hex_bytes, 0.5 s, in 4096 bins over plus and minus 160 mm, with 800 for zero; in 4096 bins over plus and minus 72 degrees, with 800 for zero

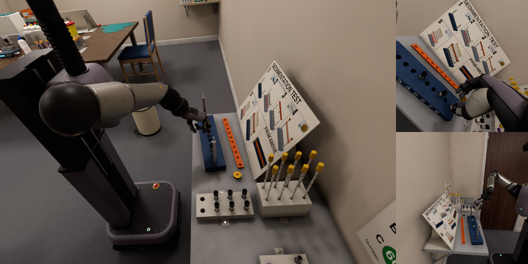R -40 484 539, 0 100 0, 100 0 1, 21, tips 13 23 104, 20 57 105, 6 56 105, -8 34 55. Base. Camera 1437, -6 67 74, 100 9 0

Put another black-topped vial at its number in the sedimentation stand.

239893834800800800BF5800800800800800800800800800800800800800800800
